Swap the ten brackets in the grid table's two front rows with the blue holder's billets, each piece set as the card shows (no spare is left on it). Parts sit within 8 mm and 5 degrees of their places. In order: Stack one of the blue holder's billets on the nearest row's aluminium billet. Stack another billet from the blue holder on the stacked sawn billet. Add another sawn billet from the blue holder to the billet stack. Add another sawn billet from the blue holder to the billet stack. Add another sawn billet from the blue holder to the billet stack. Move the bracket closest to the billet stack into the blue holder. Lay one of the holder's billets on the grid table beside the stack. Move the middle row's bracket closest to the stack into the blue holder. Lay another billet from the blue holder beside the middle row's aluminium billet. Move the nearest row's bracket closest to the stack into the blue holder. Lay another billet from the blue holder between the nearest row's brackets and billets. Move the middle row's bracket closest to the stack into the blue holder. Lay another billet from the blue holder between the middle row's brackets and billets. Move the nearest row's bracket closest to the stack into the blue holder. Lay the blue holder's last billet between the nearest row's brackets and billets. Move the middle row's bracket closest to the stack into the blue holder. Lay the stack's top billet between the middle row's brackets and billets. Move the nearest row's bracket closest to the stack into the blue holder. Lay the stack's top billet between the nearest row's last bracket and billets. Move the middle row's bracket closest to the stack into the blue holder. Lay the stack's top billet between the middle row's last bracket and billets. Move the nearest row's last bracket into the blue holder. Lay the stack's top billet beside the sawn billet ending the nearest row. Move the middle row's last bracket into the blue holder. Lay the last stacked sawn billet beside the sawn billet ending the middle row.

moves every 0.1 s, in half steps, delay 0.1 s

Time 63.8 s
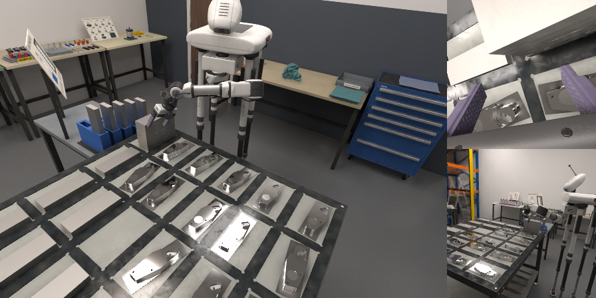C536 R423667522451587499556532577091e542613533

R513514470496462499500e508504503
R513514470498462499500e505500503
R514514468500462500500e504512498
R516516470502462501500e506510499
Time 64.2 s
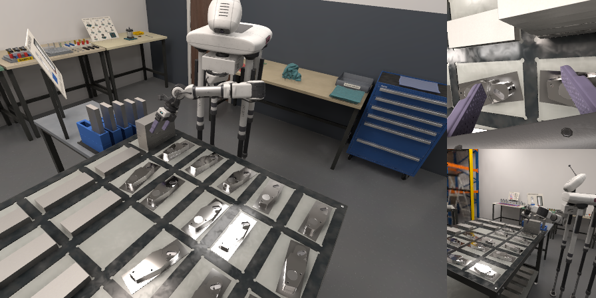C536 R426670516454587483532534588091e543615533

R517516471503462502500
R516516470503464502500
R516516470505464503500
R516518470507464504500
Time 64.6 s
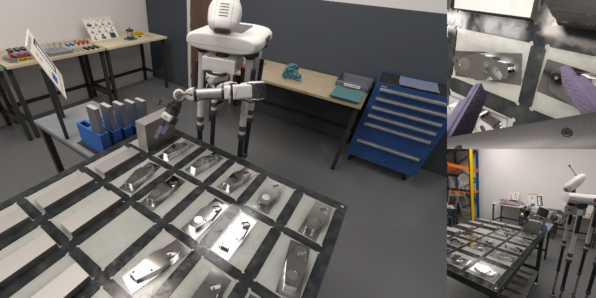C536 R430674509458587473505532594091e544614534

R516516470507464507500
R516516470508464510500
R516516470507464512500
R517518468507466512500
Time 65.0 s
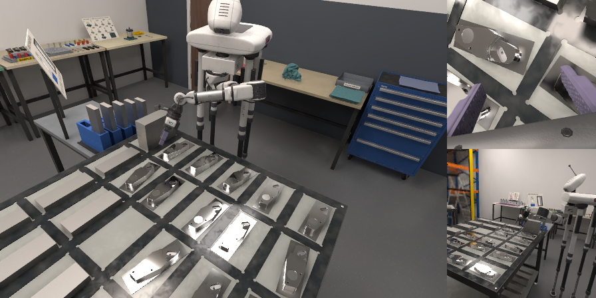C536 R433677502461586466477526594091e545615534

R517518468507466514500
R516516470506466516500
R516516470505468518500
R514516468503468521500
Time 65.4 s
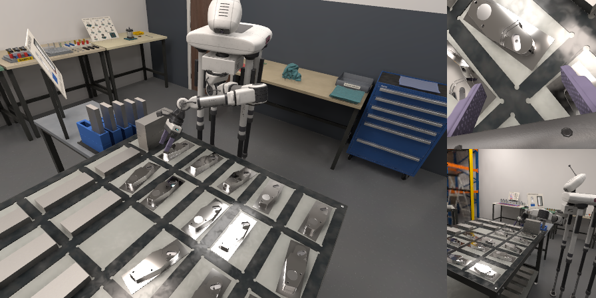C536 R437681496461583460452518586091e548621534

R515516467503468521500
R514516468500470522500
R514514468498472521500
R513512473498474518500
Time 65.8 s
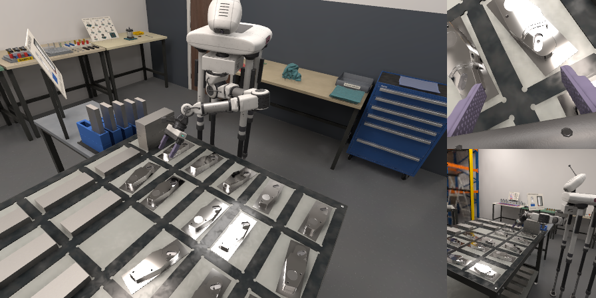C536 R441685489458577451431508572091e553630535

R510510478497478515500
R507508486498486511500
R504504491498492506500
R502502497498496503500
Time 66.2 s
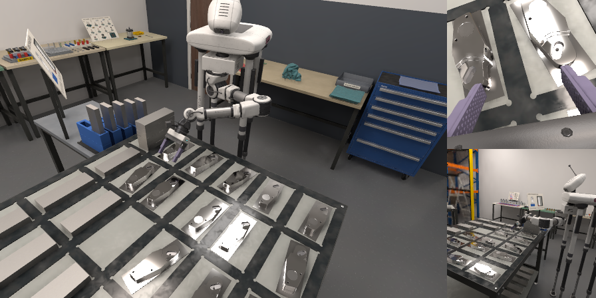C536 R443687484458572445421502562091e555636536

R501500498
hold
hold
B499500500
B492498500
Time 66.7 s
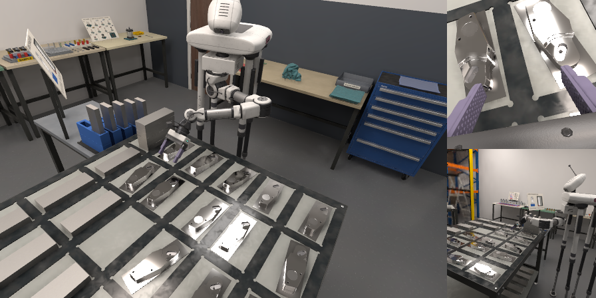C536 R443687484458571443421502561091e555637536

B479495500
B464491500
B453488500
B446487500
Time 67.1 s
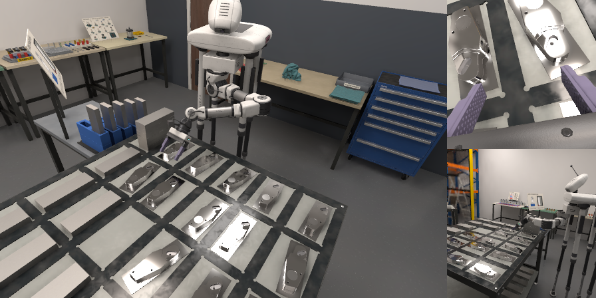C536 R444687495458571444421502561091e556637550

B443486500
B445486500
B453488500
B464491500
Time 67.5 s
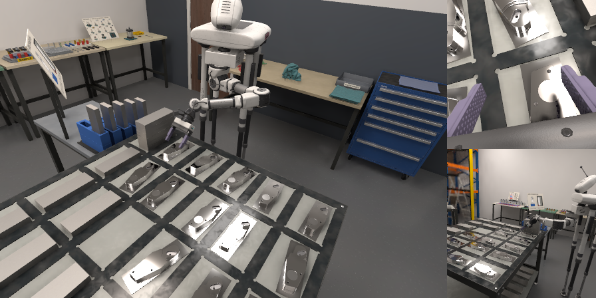C536 R446687520458571443421502561091e558637574

B477494500
hold
hold
hold
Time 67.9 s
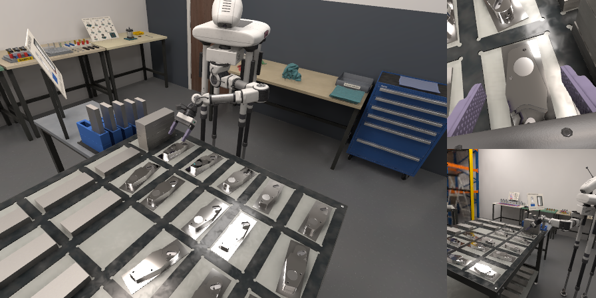C536 R447687529458571443421502561091e559637580

hold
hold
hold
hold
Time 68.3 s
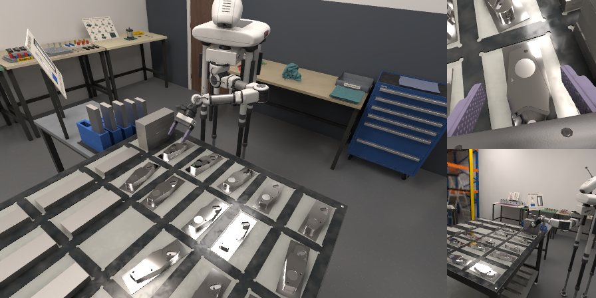C536 R447687528458571443421502561091e559637580

hold
hold
R497518498
R493538496500498500500
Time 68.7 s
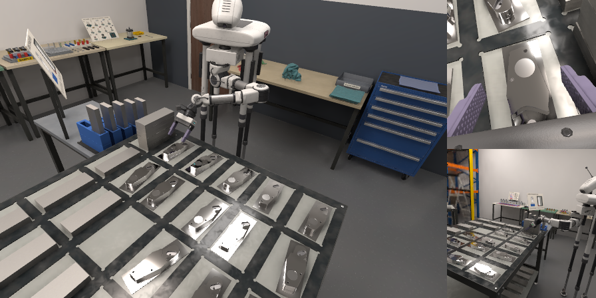C536 R447687528458571443421502561091e559638580

R495558497
R498568499
R500562500e498538499
R500546500
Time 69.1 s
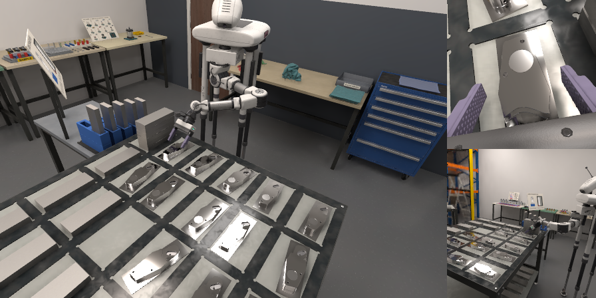C536 R446700527459571443420502560091e557647579

R500524500
hold
R500500500
R500500500500500500460
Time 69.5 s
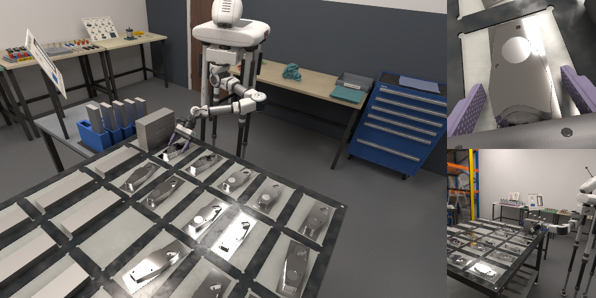C536 R446705527459571443420502560091e557649579

R500500500500500500460
R500500500500500500460
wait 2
R500500500500500500460
R500500500500500500460
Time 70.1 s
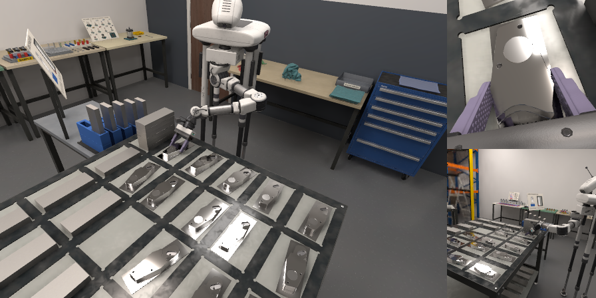C536 R446705527459571443420502560068e557649579

R500500500500500500490
R500496500500500500490
R500484500500500500490
R500468500
R499450502
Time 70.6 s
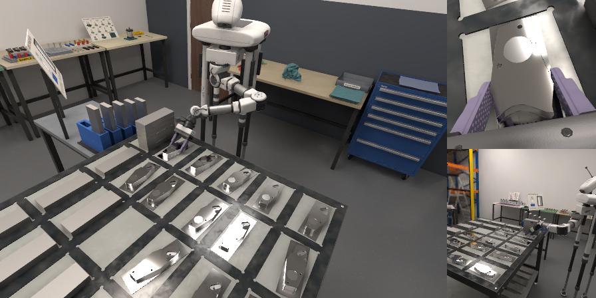C536 R446702527459571443420502560068e557647579

R501444503
R502460501
hold
hold
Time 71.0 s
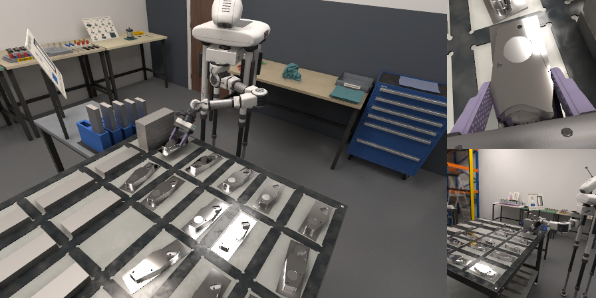C536 R446695528459571443420502560068e558643579

hold
R497490498498502499500
R492484494495506497500
R485472487491512492500e479462488
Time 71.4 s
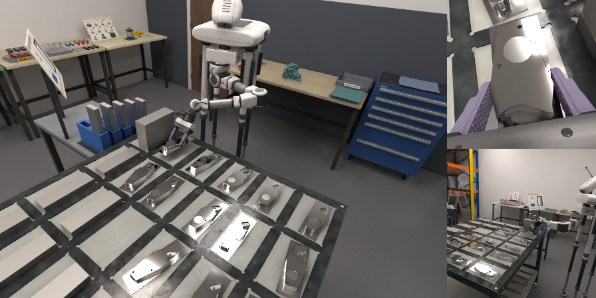C536 R445693527459571443422504562068e557641578

R477460480489516488500
R471448475487520484500
R465440474486524481500
R459436472485526480500
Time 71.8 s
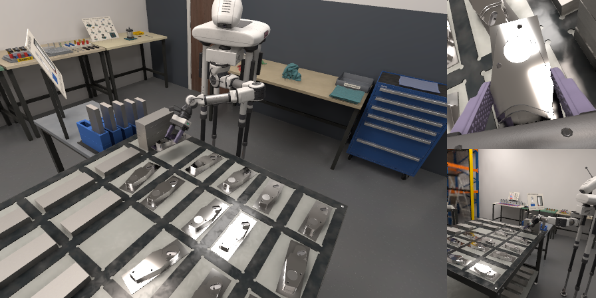C536 R439683521459572444433518572068e550629575

R459436472483526479500
R459438475483526479500
R460438478482526480500
R457438481482526480500e460476488
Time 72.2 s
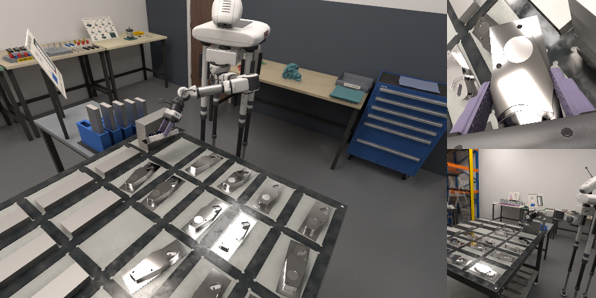C536 R429670516459572443453536580068e540617572

R454438486483526479500e455486484
R452442492483526479500e457488485
R451444498482526480500e455498484
R449446507483526479500e454494486
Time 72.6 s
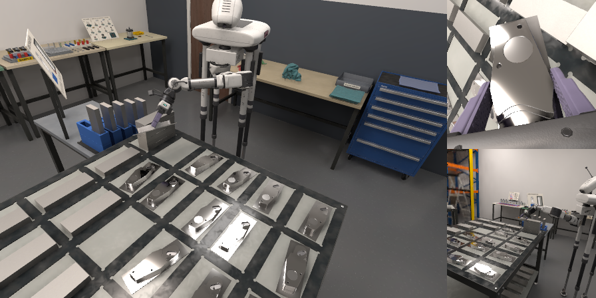C536 R419658513460572443477552582068e530615568

R448448513483526479500e451494486
R443450520482526480500e447496486
R442456526485526480500e442490490
R439456529485526480500e437496489
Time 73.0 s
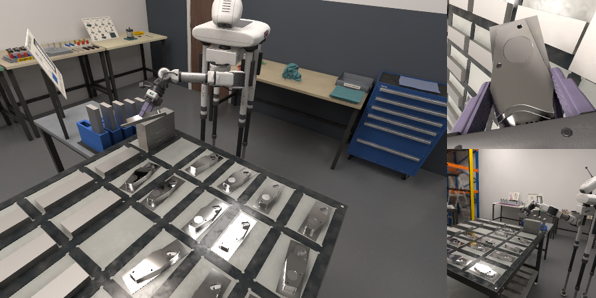C536 R406648517460572443502563578068e518613566

R437458532482526480500e438494492
R435458536482526480500e436486498
R434458540483526479500e430496496
R432460543483526479500e428494500
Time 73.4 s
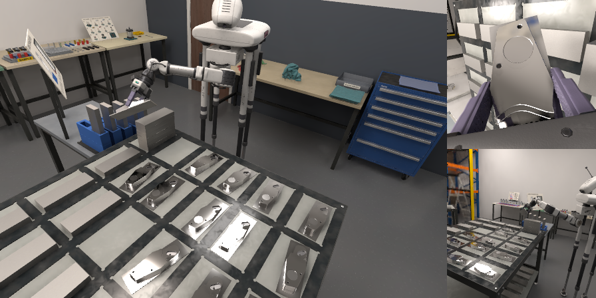C536 R392640525461572442528569567068e504612564

R429464544485526480500e426496503
R428464546485526480500e421498507
R427466547483528479500e421490514
R424466548482528480500e418492517
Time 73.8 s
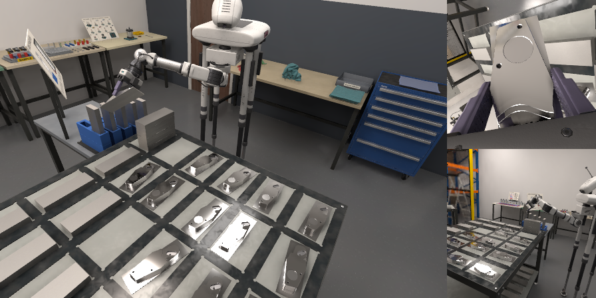C536 R376633534461572443552569551068e487611566

R426468549482526480500e417502519
R425472551485526480500
R423478550485526480500
R424480548482526480500
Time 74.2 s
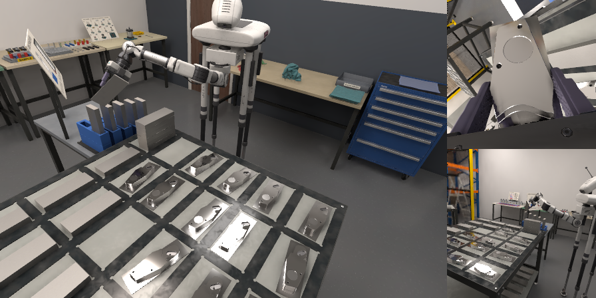C536 R359628544461572442571563532068e469610572

R425482546482526480500e418508536
R427490545482526480500e419518537
R426504542485526480500
R431510538483526479500
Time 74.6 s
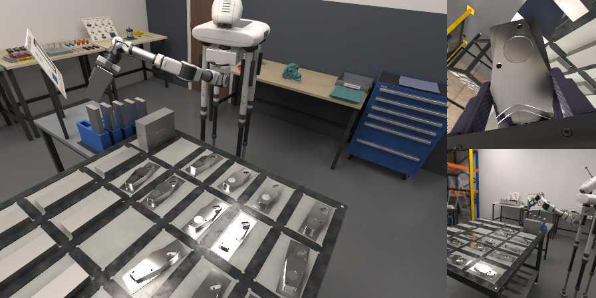C536 R343627554461571441584553509068e451611581

R436516534482528480500
R440526527482528480500
R445538521485526480500
R450546517485526480500
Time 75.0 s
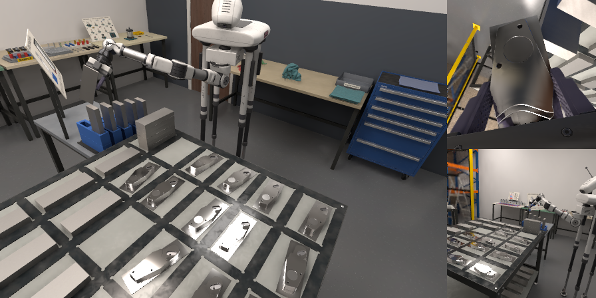C536 R329633559461571441591538486068e439614590

R456550511482526480500
R458552508482526480500
R461558505483526479500
R462560503485526480500
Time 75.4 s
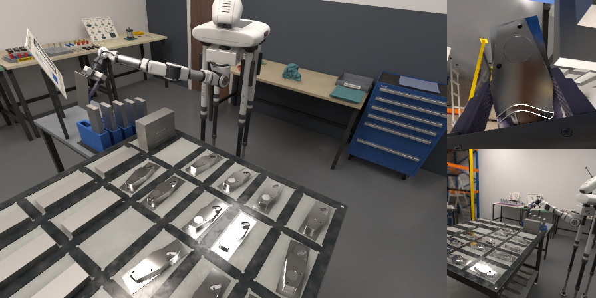C536 R319645561461570440591520464068e431620596

R466560501483526482500
R471552500485522483500
R477542499487518487500
R484528499491512492500
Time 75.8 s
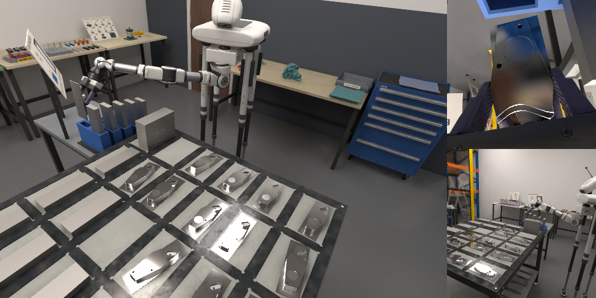C536 R313658561461570440585503448068e425627602

R491514499493508496500
hold
R500498500
R503496499500500500500
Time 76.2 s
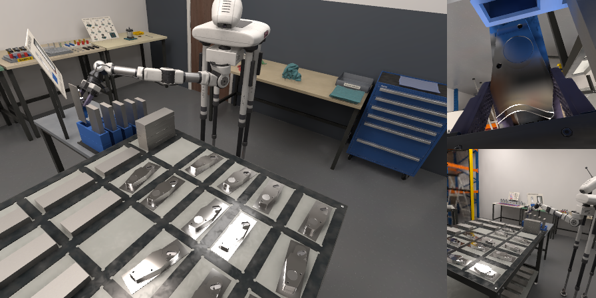C536 R311660561460569440583500445068e424628603

hold
hold
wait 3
R500494500
hold
